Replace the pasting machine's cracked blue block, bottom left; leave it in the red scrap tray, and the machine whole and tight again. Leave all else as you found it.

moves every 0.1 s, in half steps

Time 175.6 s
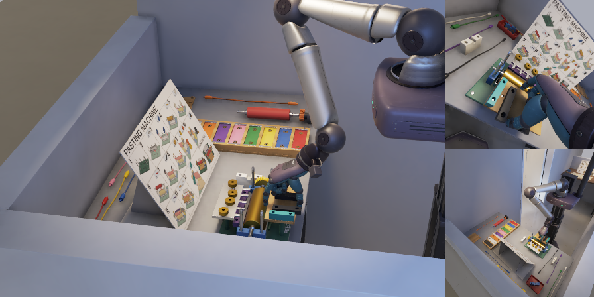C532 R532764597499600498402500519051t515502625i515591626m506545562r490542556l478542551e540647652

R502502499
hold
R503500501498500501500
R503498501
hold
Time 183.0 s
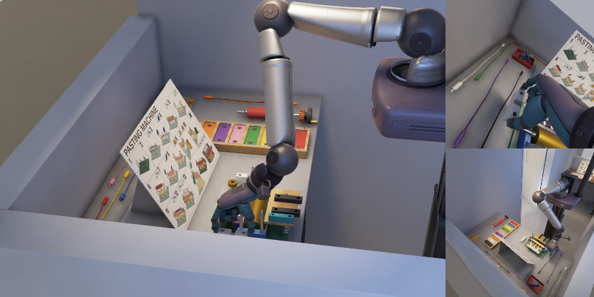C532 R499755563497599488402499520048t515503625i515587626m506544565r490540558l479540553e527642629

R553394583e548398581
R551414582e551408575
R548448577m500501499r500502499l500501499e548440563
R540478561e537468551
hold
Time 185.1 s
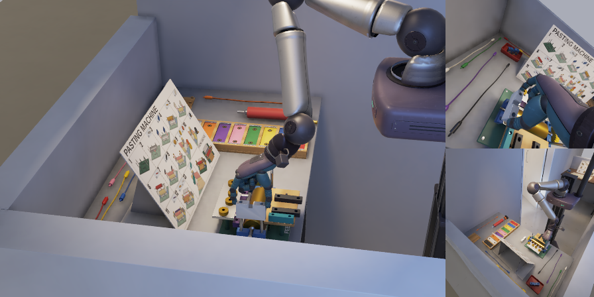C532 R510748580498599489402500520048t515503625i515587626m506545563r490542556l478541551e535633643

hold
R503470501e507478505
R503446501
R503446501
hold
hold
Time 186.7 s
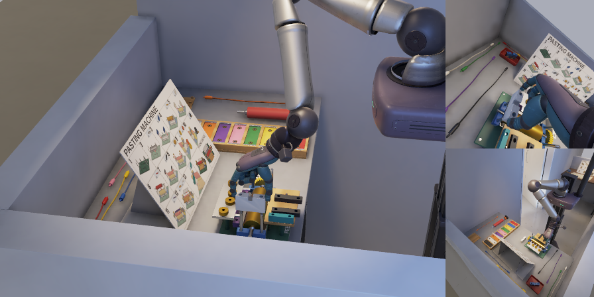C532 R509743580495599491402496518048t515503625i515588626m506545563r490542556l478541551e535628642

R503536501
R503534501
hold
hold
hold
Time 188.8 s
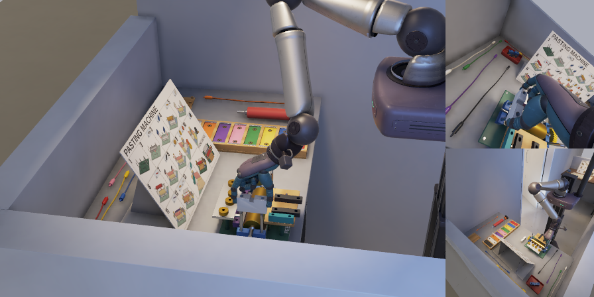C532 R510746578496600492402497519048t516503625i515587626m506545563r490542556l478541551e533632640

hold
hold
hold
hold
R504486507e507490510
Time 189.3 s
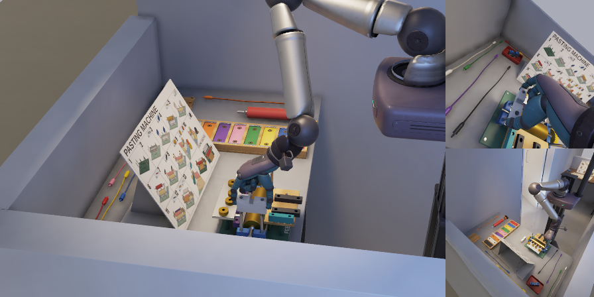C532 R510746577495600492402497518048t517503625i515587626m506545563r490542556l478541551e533632640

R504460507
R504458504
R504468500
hold
hold
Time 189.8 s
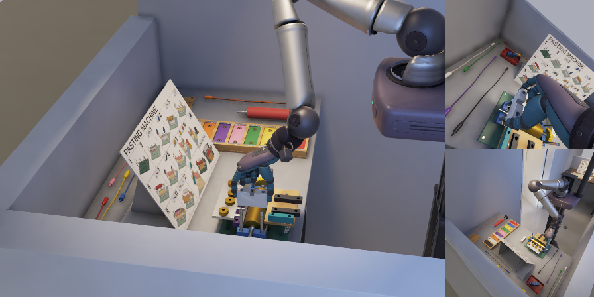C532 R510741578496600492402498519048t516503625i515587626m506545563r490542556l478541551e535627641

hold
hold
hold
R502498504484502499500
R503500505471502497500
R504508507473504496500
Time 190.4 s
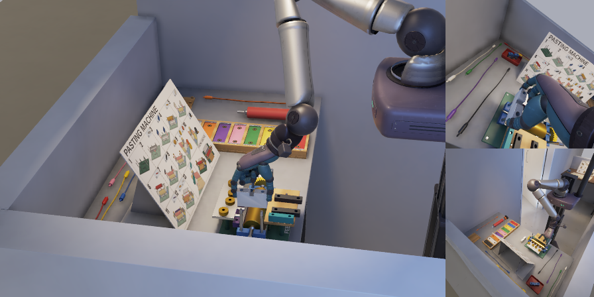C532 R510741578497598483402500520048t516503625i515587626m506545563r490542556l478541551e537628645

R504514504483502497500
R503520501
R502524499498500501500
R503528501
R503530501e496534502
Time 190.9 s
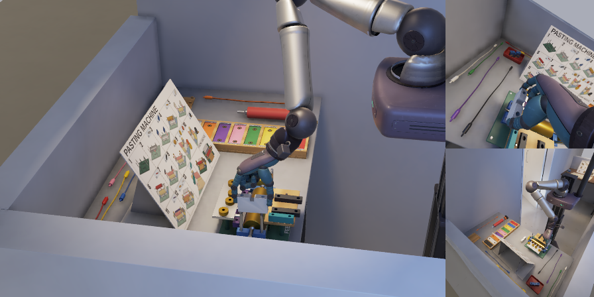C532 R510745578497598478402502520048t516503625i515587626m506545563r490542556l478541551e539633649

R503522501e499530503
R502518504e499518503
Re500514500
hold
hold
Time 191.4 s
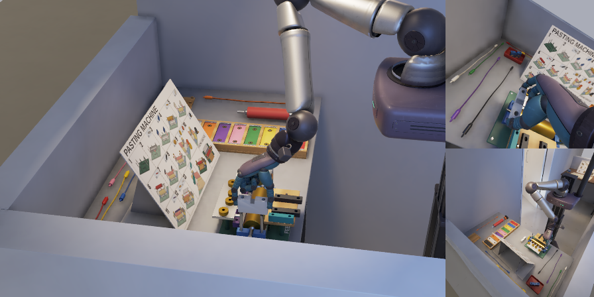C532 R511747577496597478402501520048t517502625i516587626m506545563r490542556l478541551e539636649

hold
R502506508t500529498i502474497
R503502510
R503502510
Rt500528498i501475497
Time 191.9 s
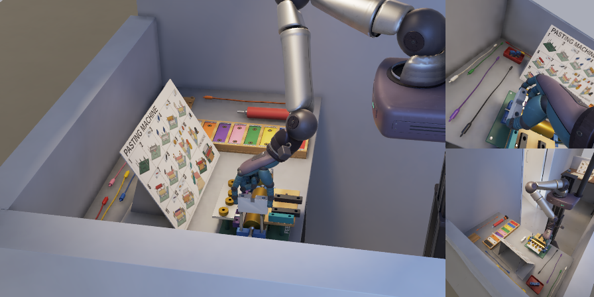C532 R511746578497598478402501520049t517502625i517587626m506545563r490542556l478541551e539635650

R502504499t500527499i500476498
R500504496t500526499
R501504493i500477498
R501504497t501526499
R503504501
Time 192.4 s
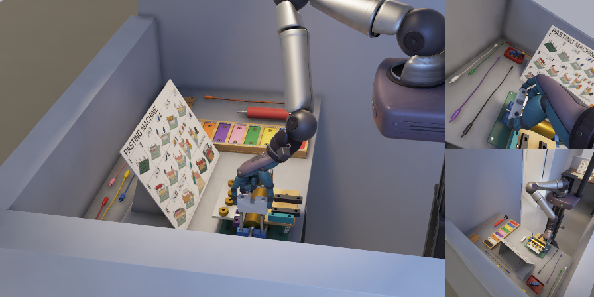C532 R510746577497598478402501520049t516502625i515587626m506545563r490542556l478541551e538635649

R503504505
hold
R503504505
hold
hold
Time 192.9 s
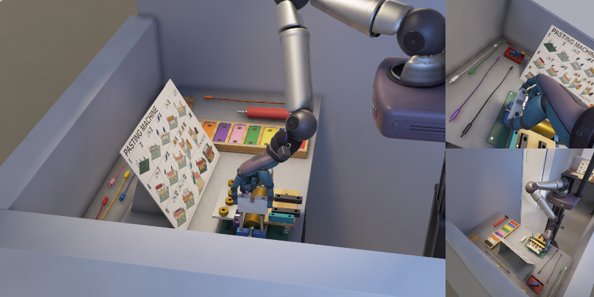C532 R510746578497598478402501520049t516502625i515587626m506545563r490542556l478541551e539635649

R500504504499496498500
R500504504499492498500
R498504505502492499500
R501504502502496499500
R504504500502508499500
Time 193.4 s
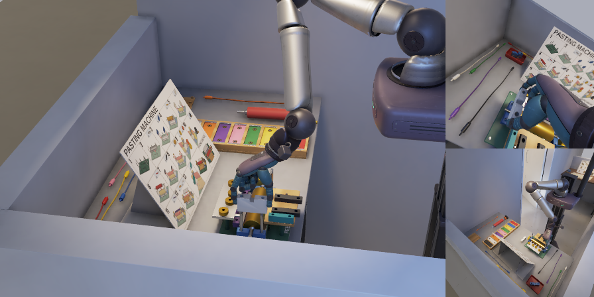C532 R510746578497598479401501516049t516502625i515587625m506545563r490542556l478541551e539634649

R509504500499518498500
R509504500
hold
R505504502499500498500
R503504501499494498500
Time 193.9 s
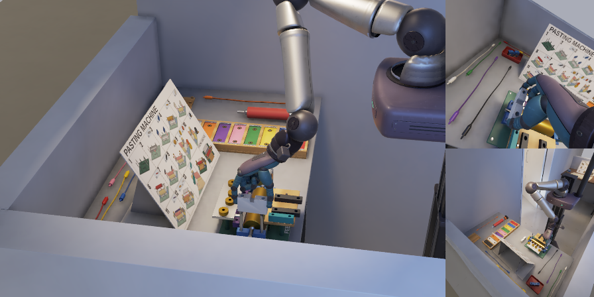C532 R510746578496598478403501523048t516502625i515587625m506545563r490542556l478541551e538635649

Rt502526499i502475498
R503504501501496497500
hold
hold
hold
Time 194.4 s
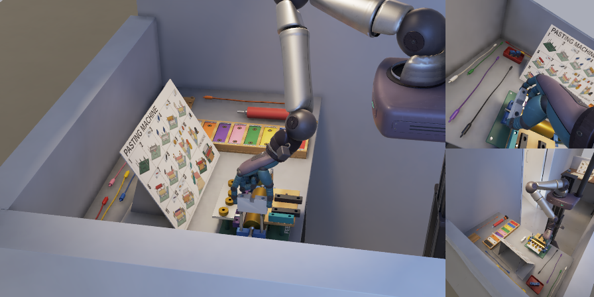C532 R510746578497598478402501521049t516502625i515587625m506545563r490542556l478541551e538634649

R506504504500504500500
R509504504500508500500
R509504504
hold
R501504497499494498500t501527498i501474497
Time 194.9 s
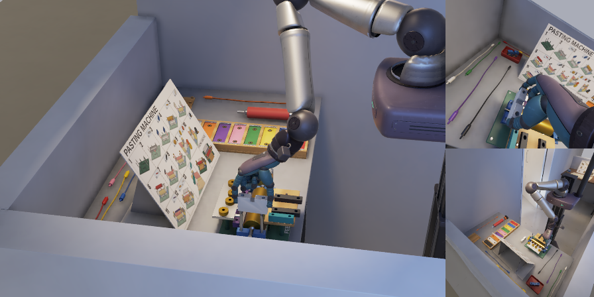C532 R511746578495598479403501524048t516503625i516587626m506545563r490542556l478541551e538635649

R496504493499484498500t501528498i501473497
R495504494501484497500
hold
R501504502499500498500t501527499i503475498e502504504
R504504504500508500500e502512508
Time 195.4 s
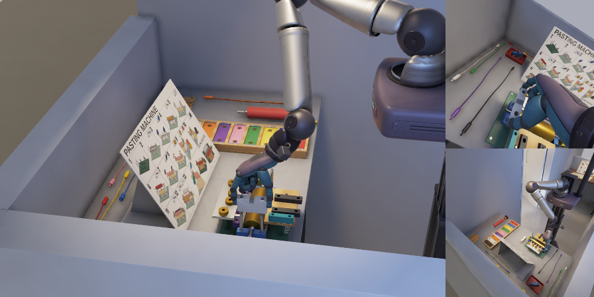C532 R510746578498598478401501517049t516502625i515587625m506545563r490542556l478541551e538633648

Rt501526499i503476498
R506504504
Rt501527498i501474497
hold
hold
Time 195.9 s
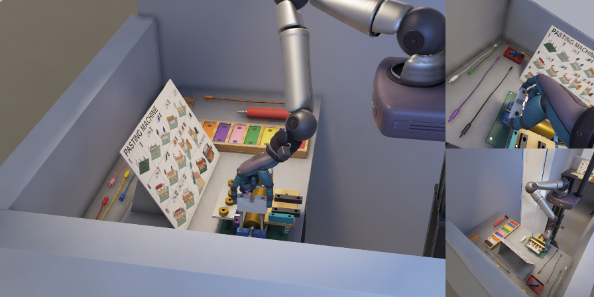C532 R510746578497598479402501520048t516502625i515587625m506545563r490542556l478541551e539635649

R502504504i502475498
R501504506t502525499i502476498
R501504506499502498500t501524499i501477498
Rt501523499i501478498
R504504498
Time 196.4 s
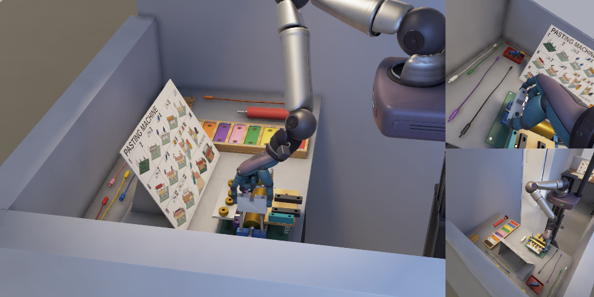C532 R510746578497598478402501520049t516502624i515587625m506545563r490542556l478541551e539635650

R507504492i501479499
R508504489t501522500i501481499
R508504494t501520500
R504502500t501521500i501479499
R503502505t501522499i501477498
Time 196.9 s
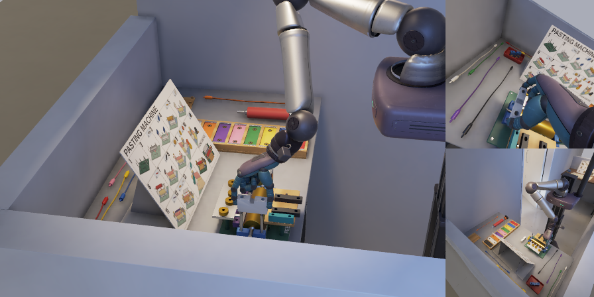C532 R510746577496598478402501520048t516503625i515588625m506545563r490542556l478541551e538635649

Rt502524499i502476498
Ri502475498
R502504504i502477498
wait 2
R503494501t501522500i500479499
R502488504
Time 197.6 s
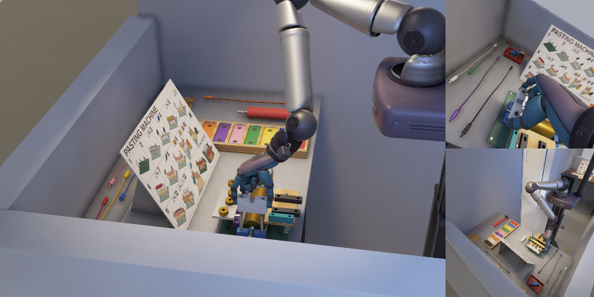C532 R510746578497598478402501520049t517502625i515587625m506545563r490542556l478541551e539635649

R499484507490498503500
R496482511483498506500t501525499i502475498
R499486512483498506500t501528498i503471497
Rt501529498
hold
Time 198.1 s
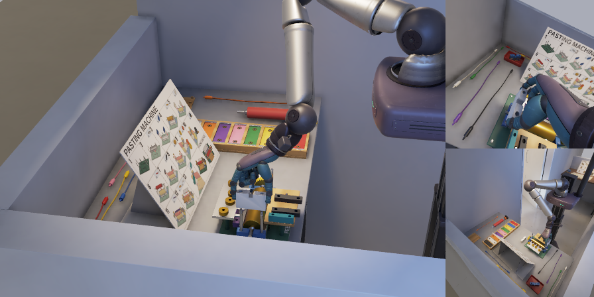C532 R510743579494595470402500519048t517503625i515587626m506545563r490542556l478541551e544634655

hold
hold
hold
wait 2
R500500500
hold
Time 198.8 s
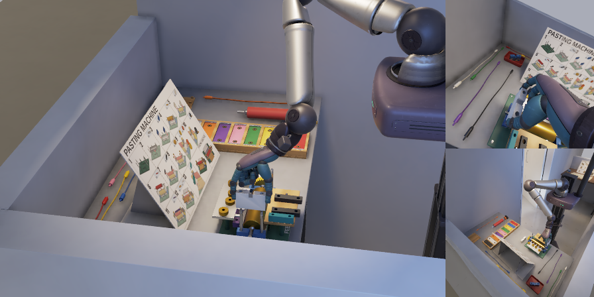C532 R509744579494595470402500519048t517503625i515587626m506545563r490542556l478541551e544634656

hold
R502500499
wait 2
R502502499512498501500
R503504496520498499500e470492459
R502504495520498499500
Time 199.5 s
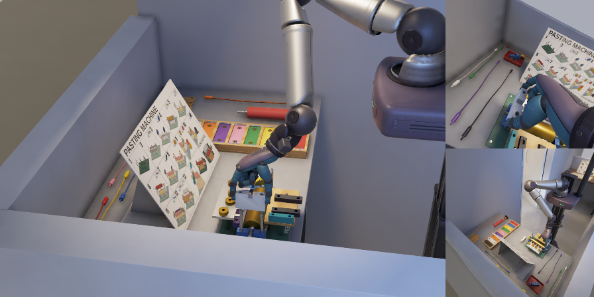C532 R509744579494597475402499519048t517503625i515587626m506545563r490542556l478541551e541634653

hold
hold
hold
Rt500529498
hold
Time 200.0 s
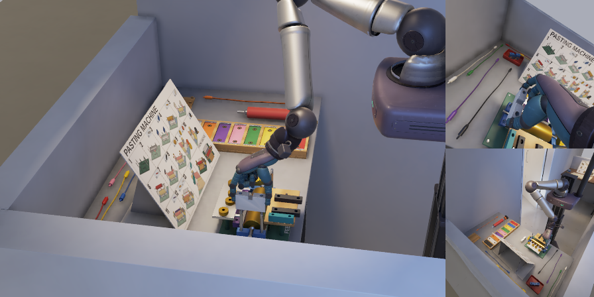C532 R509745579495598479402499518048t516503625i515587626m506545563r490542556l478541551e539633650

R503502501
R504506503
R504510503
R503512501
R503516501
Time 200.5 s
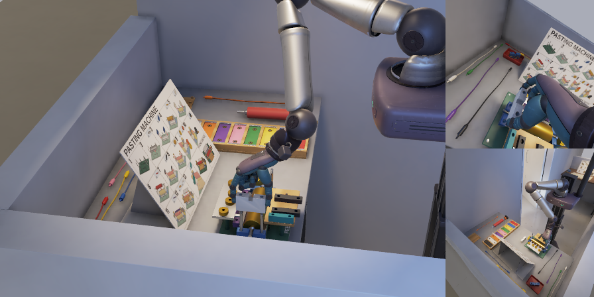C532 R510746579495598479402499518048t516503625i515587626m506545563r490542556l478541551e539635650

R501518502
R501518502
R501518502
R503516501
hold
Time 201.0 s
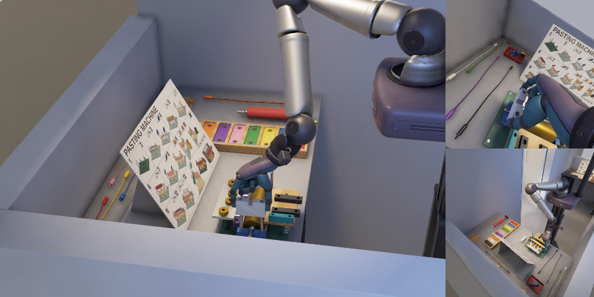C532 R509750579495598479402499518048t516503625i515587626m506545563r490542556l478541551e539638649

hold
R503508501
R503508501501500502500
hold
hold
R502506504
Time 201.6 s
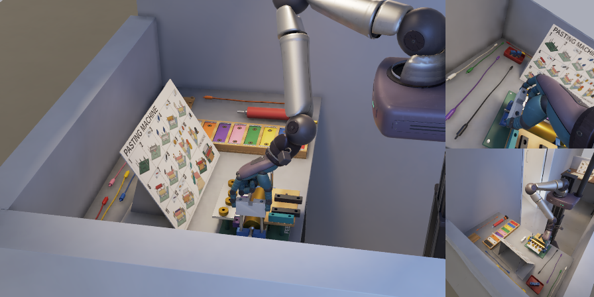C532 R509750579495598479402499518048t517503625i515587626m506545563r490542556l478541551e539638649

R503502505
hold
hold
R502504499
R502504495
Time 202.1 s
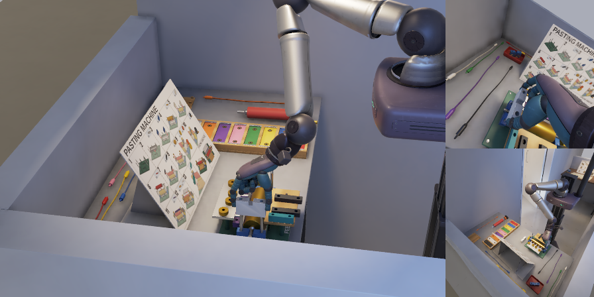C532 R510750579495598479402499518048t517503625i515587626m506545563r490542556l478541551e539638650

hold
hold
hold
R502504504
hold
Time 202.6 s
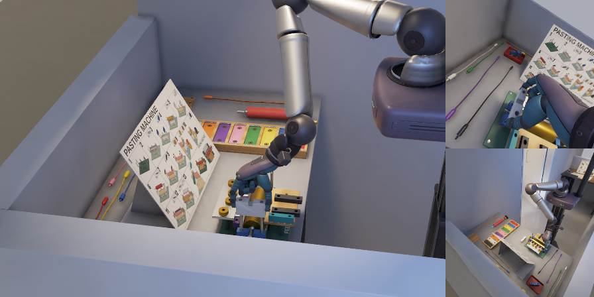C532 R509750579495598479402499518048t517503625i515587626m506545563r490542556l478541551e538638649

hold
Rt499529498i503471497
hold
hold
R501504502501494502500
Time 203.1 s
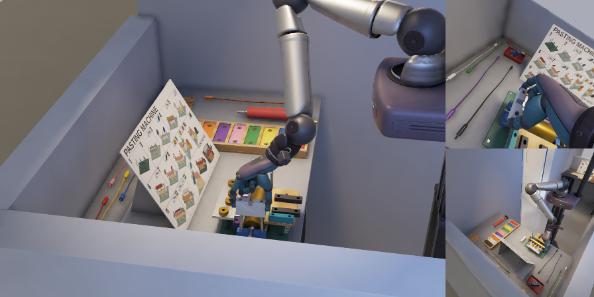C532 R509750579495598479402499518048t517503625i516587626m506545563r490542556l478541551e538638649

R499504503501490502500
hold
hold
R504504500501508502500
R506504499500516500500
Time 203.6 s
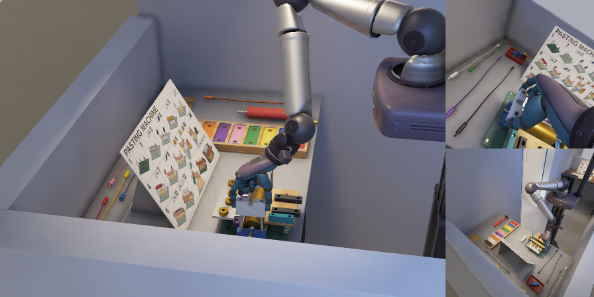C532 R509750579496598479401499515048t517502625i515587626m506545563r490542556l478541551e539637649

R508504498500516500500e496522497
Re500520500
R504504500501498502500
R503504501501492502500
R501504502
